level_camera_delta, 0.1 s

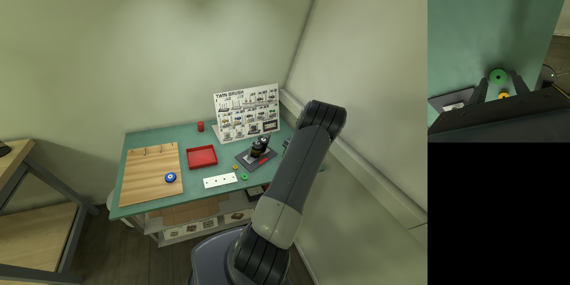R 415 701 550, 0 100 -1, 58 0 -82, 52. Base. Head -16 46. Camera 1543, 0 72 69, 100 0 0

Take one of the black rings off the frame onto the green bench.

R500465500500500500500 E499500
